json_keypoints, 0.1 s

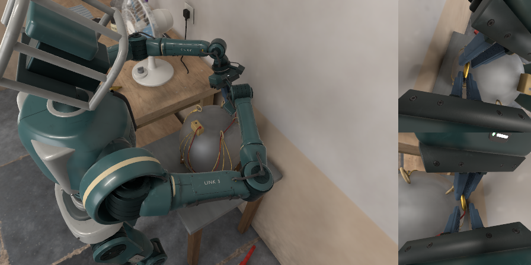R 577 18 337, 38 44 -81, 88 10 47, 22. L 578 56 333, 8 -41 -91, -100 -8 -5, 10. Base. Camera -4 -539 1118, 38 51 -77, 83 -56 4
{"right": {"points": [531.2, -35.5, 434.2, 559.1, 15.5, 327.1, 595.7, 19.6, 346.7]}, "left": {"points": [567.8, 105.4, 442.3, 562.9, 55.3, 332.4, 592.2, 57.7, 333.9]}, "base": [0.0, 0.0, 0.000]}

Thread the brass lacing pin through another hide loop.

{"right": {"points": [533.1, -31.6, 431.2, 561.4, 19.2, 324.1, 598.0, 23.0, 343.7]}, "left": {"points": [567.8, 105.3, 442.3, 567.5, 55.6, 332.7, 587.4, 57.2, 333.7]}, "base": [-0.3, 0.2, 0.000]}
